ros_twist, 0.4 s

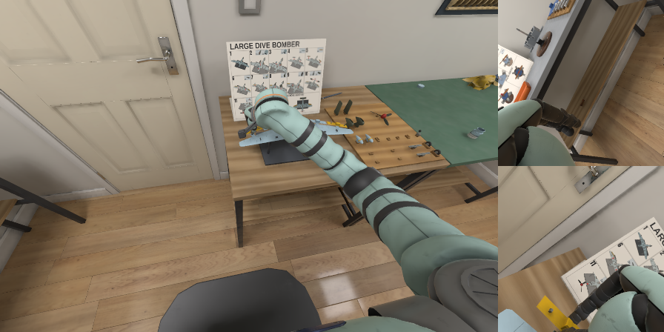R 593 -115 940, 17 -8 -98, 97 20 16, 0, tips 13 28 104, 13 46 106, 6 37 53. L 147 556 903, -21 -1 -98, -15 -99 5, 81, tips 13 10 103, 18 -89 104, 3 -90 105. Base. Camera 148 -13 1338, 59 -13 -80, -18 -98 3

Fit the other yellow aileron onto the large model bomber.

right_twist: {linear: {x: 0.001, y: -0.006, z: -0.002}, angular: {x: 0.00, y: 0.00, z: 0.00}}
right_gripper: {position: 0.000}
right_thumb: {thumb_x: 0.000, thumb_y: 0.000, thumb_z: 0.000}
right_index: {index_x: 0.000, index_y: 0.000, index_z: 0.000}
right_middle: {middle_x: 0.000, middle_y: 0.000, middle_z: 0.000}
left_twist: {linear: {x: 0.000, y: 0.000, z: 0.000}, angular: {x: 0.00, y: 0.00, z: 0.00}}
left_gripper: {position: 0.081}
left_thumb: {thumb_x: 0.000, thumb_y: 0.000, thumb_z: 0.000}
left_index: {index_x: 0.000, index_y: 0.000, index_z: 0.000}
left_middle: {middle_x: 0.000, middle_y: 0.000, middle_z: 0.000}
cmd_vel: {linear: {x: 0.000, y: 0.000}, angular: {z: 0.000}}
